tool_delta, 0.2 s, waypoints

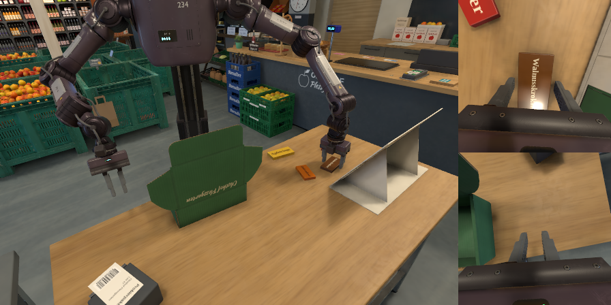R -375 496 597, 18 93 -33, -88 0 -47, 24. L 431 629 900, 10 99 9, 69 0 -73, 68. Base. Camera 1427, -2 53 85, 100 5 0

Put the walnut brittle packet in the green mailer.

R500500500500500500500 L500499500500500500470 B500500500
